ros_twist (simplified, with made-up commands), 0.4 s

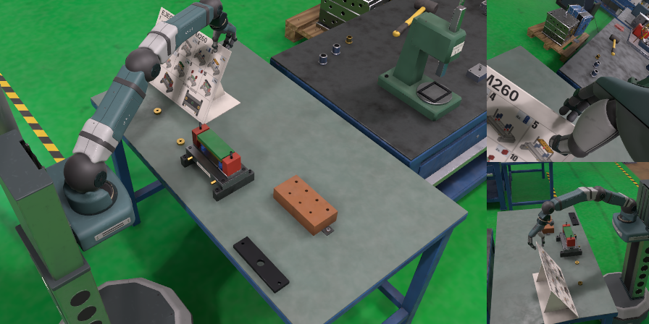R 738 303 264, -18 17 -97, 98 8 -17, 33, tips 15 23 125, 24 72 126, 6 71 126. Base. Camera -210 -1077 1411, 42 55 -72, 79 -61 -1

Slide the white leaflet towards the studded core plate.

twist: {linear: {x: 0.000, y: 0.000, z: 0.000}, angular: {x: 0.00, y: 0.00, z: 0.00}}
gripper: {position: 0.017}
thumb: {thumb_x: 0.001, thumb_y: 0.015, thumb_z: 0.000}
index: {index_x: 0.000, index_y: -0.023, index_z: -0.001}
middle: {middle_x: 0.000, middle_y: -0.015, middle_z: 0.000}
cmd_vel: {linear: {x: 0.000, y: 0.000}, angular: {z: 0.000}}
